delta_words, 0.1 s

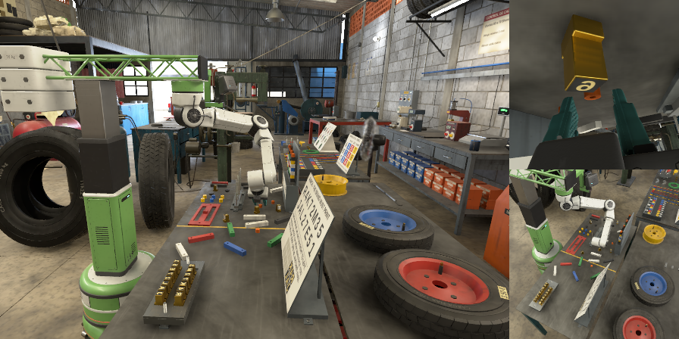R 35 556 1473, 13 75 64, -98 0 19, 40. Base. Camera 588, 0 25 97, 100 -1 0

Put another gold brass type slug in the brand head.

R down 10 tipaway 0 close 6 B500500500
